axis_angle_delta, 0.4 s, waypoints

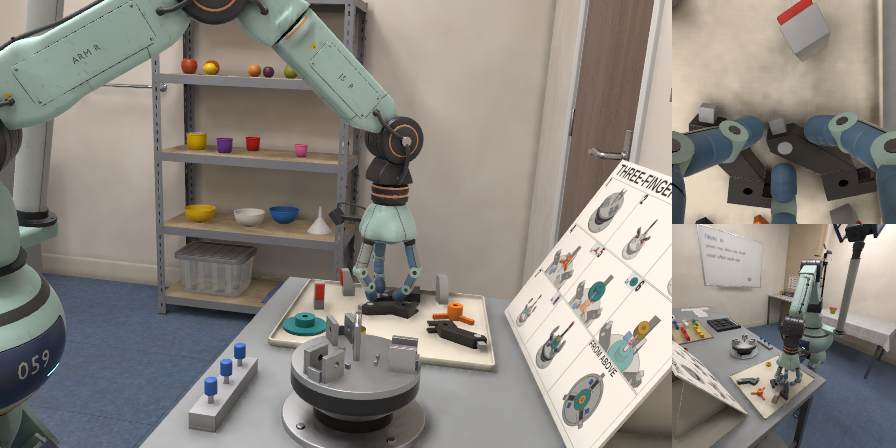R 497 267 28, 0 0 -100, 67 75 0, 32, tips 0 -24 147, 21 12 146, -21 12 146. Base. Camera 584 -693 372, -17 96 -24, 98 19 4

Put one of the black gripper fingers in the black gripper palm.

position: 0.0 0.0 -0.7; rotation: 0.43 -0.90 0.12 0.1; gripper: 2.0; thumb: 0.0 0.8 -0.3; index: -0.8 -0.5 -0.3; middle: 0.8 -0.5 -0.3
base: 0.0 0.0 0.0
